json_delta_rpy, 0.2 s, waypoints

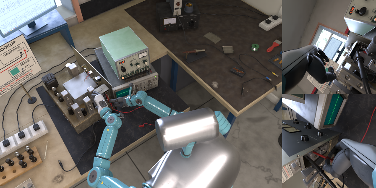R 664 -74 160, 67 74 6, 26 -16 -95, 0, tips 18 35 106, 19 55 108, 6 45 63. L 675 11 261, 79 10 -60, -59 32 -74, 11, tips 17 -28 106, 18 -65 107, 6 -43 74. Base. Camera -126 371 1389, 45 -41 -80, -72 -69 -5

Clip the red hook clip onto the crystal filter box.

{"right": {"position": {"x": 0.6, "y": -0.8, "z": -2.0}, "thumb": {"thumb_x": 0.0, "thumb_y": -1.0, "thumb_z": 0.0}, "index": {"index_x": 0.0, "index_y": 1.0, "index_z": 0.0}, "middle": {"middle_x": 0.0, "middle_y": 0.0, "middle_z": -0.1}}, "left": {"position": {"x": 0.1, "y": 0.2, "z": 0.3}, "thumb": {"thumb_x": 0.7, "thumb_y": 0.2, "thumb_z": -0.2}, "index": {"index_x": -0.1, "index_y": 0.0, "index_z": -0.1}, "middle": {"middle_x": 0.0, "middle_y": 0.1, "middle_z": 0.0}}}
